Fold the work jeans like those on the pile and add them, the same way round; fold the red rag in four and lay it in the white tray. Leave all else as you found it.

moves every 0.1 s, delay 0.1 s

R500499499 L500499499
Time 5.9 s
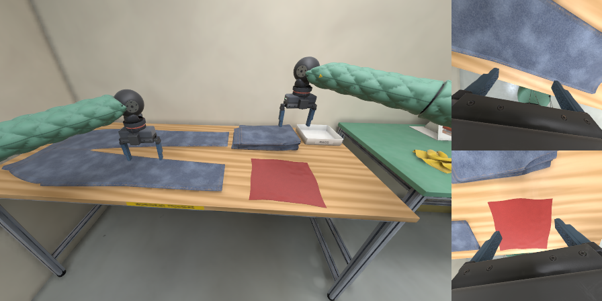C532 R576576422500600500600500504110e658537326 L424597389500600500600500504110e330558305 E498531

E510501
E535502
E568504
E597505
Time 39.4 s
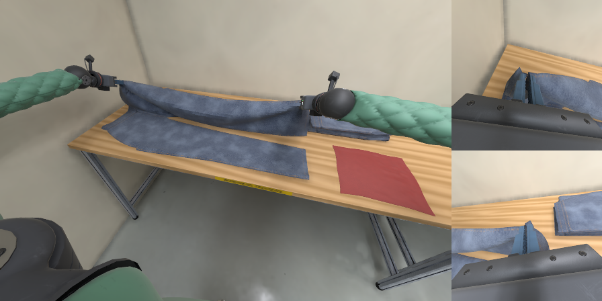C543 R584583414504542590600500496003e677553280 L366587476523542588597500474008e322555305 E520542

hold
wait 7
R500499493 L499499495501500500500
R499501487e501500499 L498500490502500500500
R497504479 L496502484504500499500e497499491
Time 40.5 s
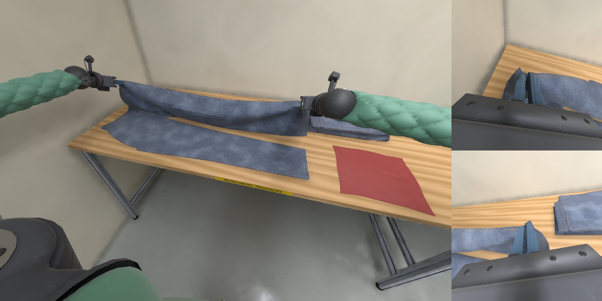C543 R584584413504543590600500496004e677553280 L366587475523542588597500474008e322555304 E520542

R495506474499501500500 L495504479505499499500e494499487
R494510469498501500500 L493507476506499499500e494499484
R494509468498500500500 L493506475506500499500e493497483
R494513468 L493509475505500499500
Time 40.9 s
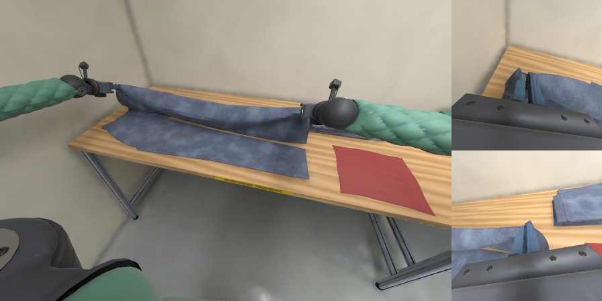C543 R581587402504544590600500495004e679554277 L363590468523535591597500475008e319553297 E520542

R494514469498500500500 L494510475504500499500
R494516470 L495512476503500499500
R494516471498500500500 L495514476
R494518472498500500500e501506497 L495515477
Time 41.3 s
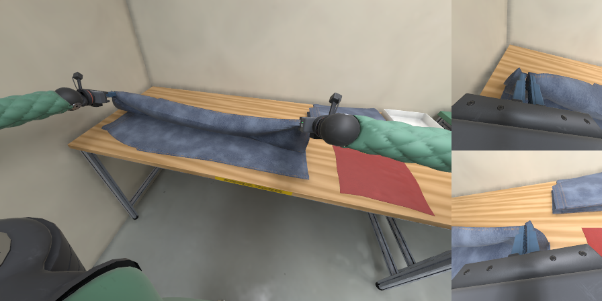C543 R579593390504546589600500495004e681558272 L361595458524530592597500475008e316552288 E520542

R493519472498500500500e500506498 L494515478
R494519474498500500500e500511498 L495515479
R495518477498500500500e499513499 L495514481
R497516482498500500500e499510500 L496512485
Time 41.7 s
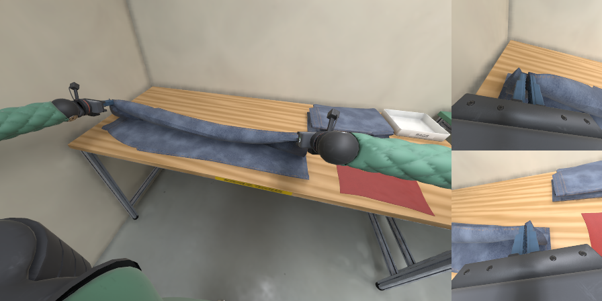C543 R576602380504548587600500495003e683561270 L359602450524530592597500475008e314556281 E520542

R498510487 L498507490
R499504493 L499503495
hold
hold
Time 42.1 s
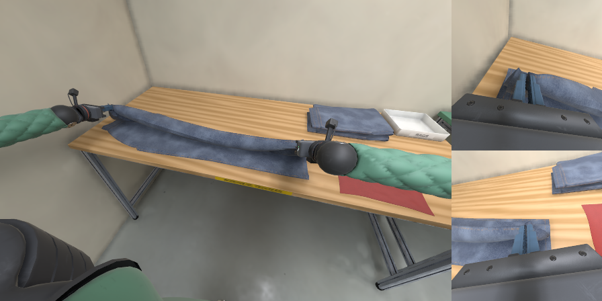C543 R574606376504550587600500495003e683564269 L358606447524530592597500475008e314559277 E520542

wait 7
R501499498
hold
hold
hold
hold
hold
hold
R501501495 L499500496499500500500
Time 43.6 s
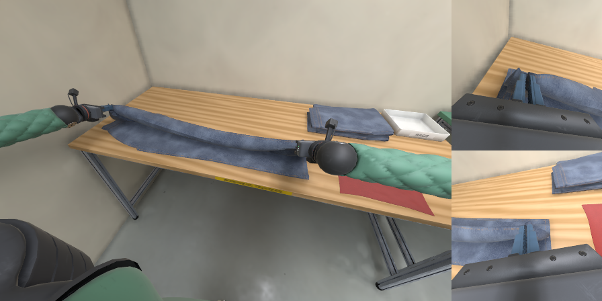C543 R574606376504550587600500495003e683564269 L358606447524530592597500475008e314559277 E520542

R501504491499500500500 L497503493
R501508485498500500500 L495508489498499501500
R500512482498500499500 L494511486498499501500
R499515480498500499500 L495514485497500501500
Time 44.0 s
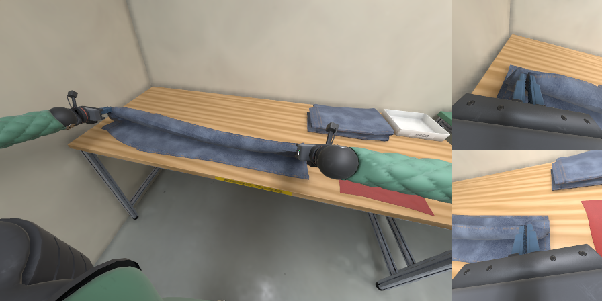C543 R574608372504551586600500495004e683565268 L356609444524533592597500475008e313558275 E520542

R499516481497500500500 L495515485497500501500
R499516482497501500500 L495516486496500501500
R499517482497501500500 L495516486495499501500
R499518483497500500500 L496516487495499501500
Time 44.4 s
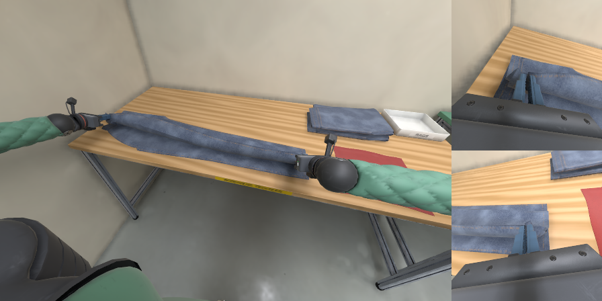C543 R573615366504554584600500495004e684568266 L354616439524537590597500475008e313556273 E520542

R499518484497500500500 L496516487495500501500
R499514488 L496513490496500501500
R500510491498500499500 L497509493497499501500
R500505494e498498505 L498504496
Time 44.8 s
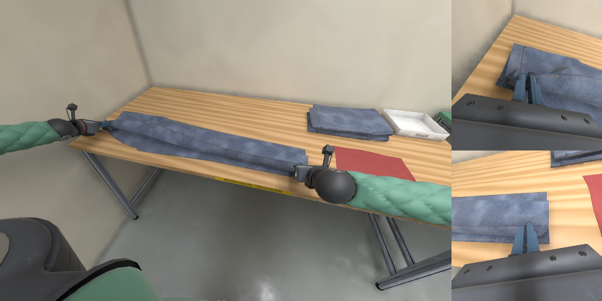C543 R572622361504557582600500495004e684572264 L353622435523543587597500475008e313551273 E520542

Re498497505
L499498498500500501500
hold
hold
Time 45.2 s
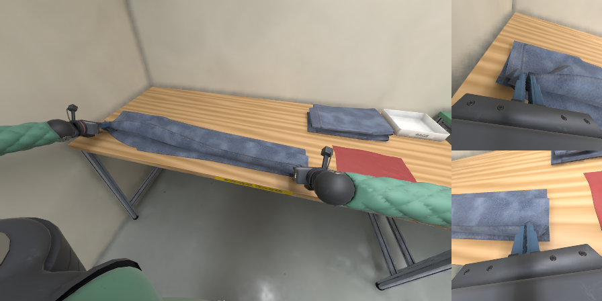C543 R572623360504557582600500496004e684572265 L353623434523544587597500475008e313551272 E520542

hold
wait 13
R503493502500501500500 L500494502
R504486507501501500500 L501488505501499500500
R506478514502500500500 L503482509503499500500
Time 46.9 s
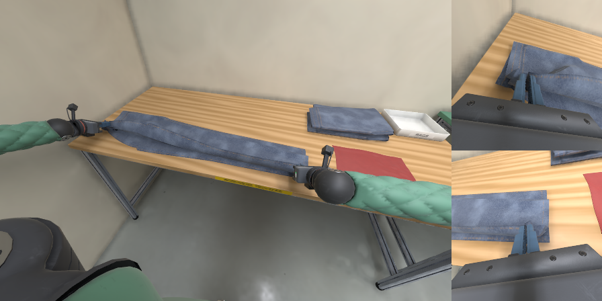C543 R572622361504557582600500495004e684572265 L353622435523544587597500475008e313550273 E520542

R507472519503500499500 L504476513504500499500
R508466524503501499500 L505471517504500499500
R509466527503501500500 L505472519504499499500
R509466530504500500500 L506471521505499499500
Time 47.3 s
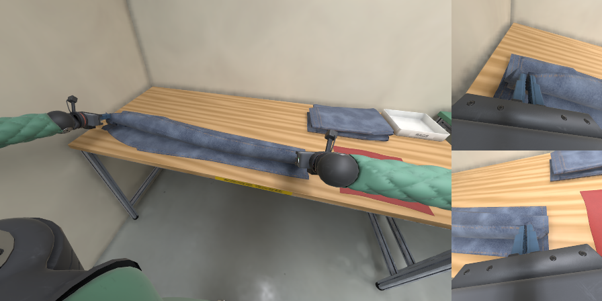C543 R575611369504554584600500495004e684567266 L355613441523539589597500475008e313550275 E520542

R510468531504500500500e496483510 L506471522505500499500
R510470531504500499500e495483512 L506473522
R510471533504500499500 L506474523503499500500
R510474534504500500500 L507476524
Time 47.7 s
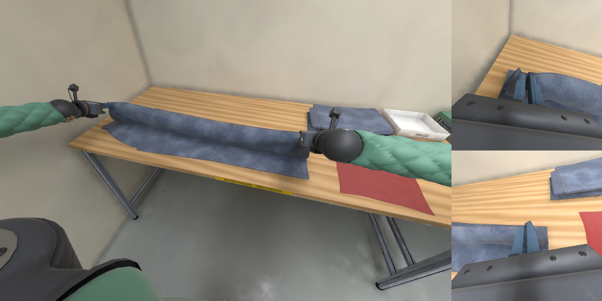C543 R578599383504550586600500495003e683560269 L358603450524535591597500474008e314550281 E520542

R511476536504500500500 L506476525502499500500
R511478535504500500500 L506479524502500499500
R510481532 L506481522
R508485525503500499500 L505485518
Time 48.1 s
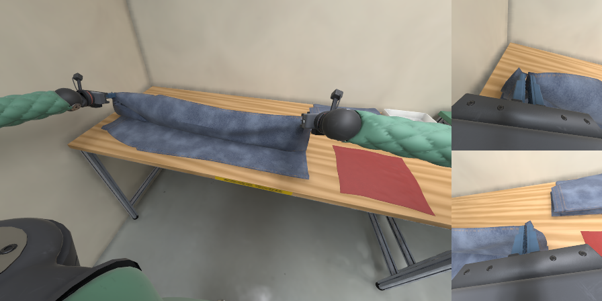C543 R582591397504546589600500495003e681556273 L360595460524532592597500475008e316549288 E520542

R506491517 L503489512501499500500
R503499507 L500495503
R501506499e497504504 L499500496
R500514492500501500500e498506503 L497507489e500505504
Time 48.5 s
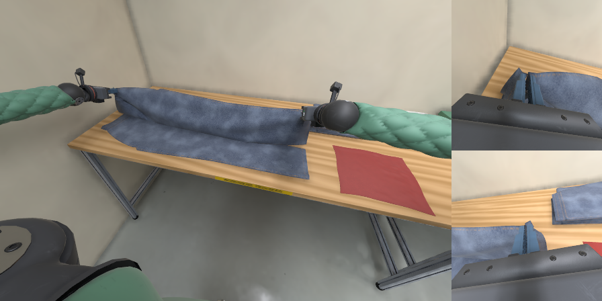C543 R583589403504545589600500495003e680555275 L361593464524531592597500475008e318550293 E520542

R499520489499501500500 L496512485
R498522484498500500500 L495513481500500500500
R496523479498500500500 L494517478499500501500
R495520474498500500500 L494515476498500501500
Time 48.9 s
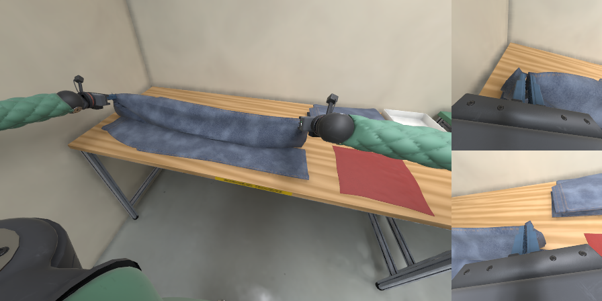C543 R582598399504546589600500495003e680559275 L360599458524532592597500475008e316551289 E520542

R494518472498500500500 L494515476
R494518471498500500500 L494517477498499500500
R494520472497501500500 L495518479497500501500
R495521473497501500500 L494520479496500501500
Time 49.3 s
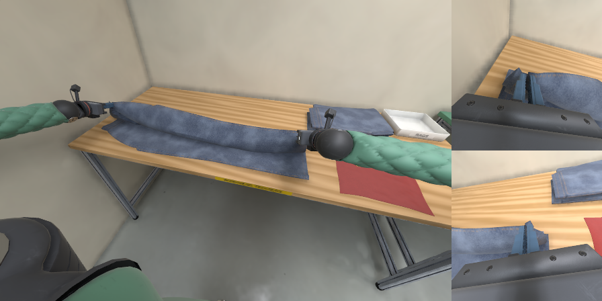C543 R579606388504549587600500495003e682564272 L357606450523534591597500475008e315552282 E520542

R495522474497500500500 L495521480496500501500
R496522474497500500500e501508497 L496520481497500501500
R496522475496500500500 L496522482496500501500
R496521477496500500500 L495521484496499501500
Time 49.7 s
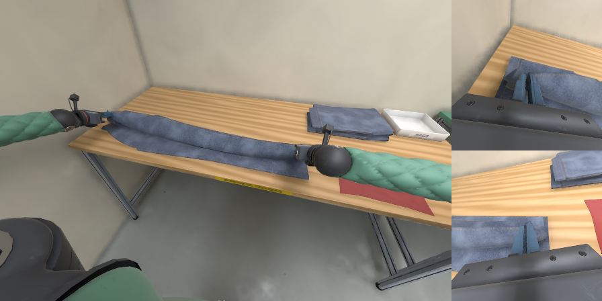C543 R577615378504552585600500495003e682568269 L355615442523539589597500475008e314550278 E520542

R497519480497500500500 L496520486497499501500
R498515484498500500500 L498514489498500501500
R499509489 L499509492498500501500
R500504493 L500505495
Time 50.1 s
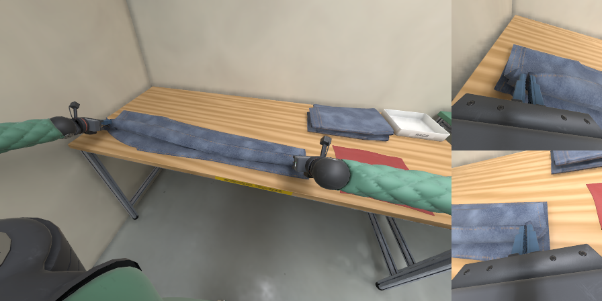C543 R575622372504556583600500495003e683571267 L354622438523543587597500475008e313551275 E520542

hold
hold
R502499499
hold
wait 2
